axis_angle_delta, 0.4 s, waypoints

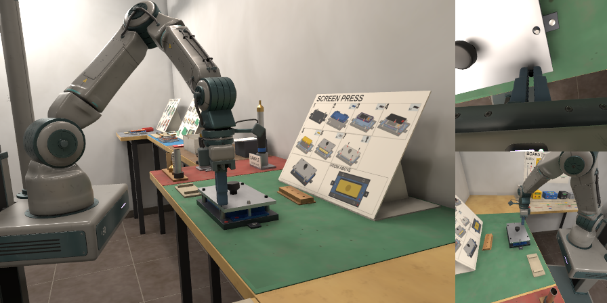R 446 -112 59, 0 0 -100, 12 -99 0, 7. Base. Camera 431 -882 283, 4 99 -16, 100 -5 -6

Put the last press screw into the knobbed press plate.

position: 0.0 0.0 -0.1; rotation: 0.00 0.00 1.00 8.5; gripper: 2.2
base: 0.0 0.0 0.0
